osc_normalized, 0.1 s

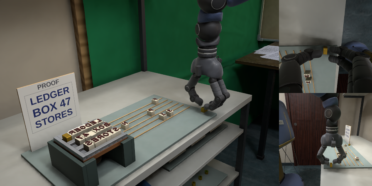R 659 -366 31, 0 0 -100, -100 -5 0, 18, tips 0 -21 159, 15 20 160, -15 20 160. Base. Camera 125 316 421, 74 -56 -37, -62 -79 -5

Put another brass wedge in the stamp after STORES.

[-0.002, 0.002, -0.013, 0.000, 0.000, 0.000, 0.80, 0.000, 0.011, -0.007, 0.000, -0.007, -0.006, 0.000, -0.008, -0.006, 0.000, 0.000, 0.000]
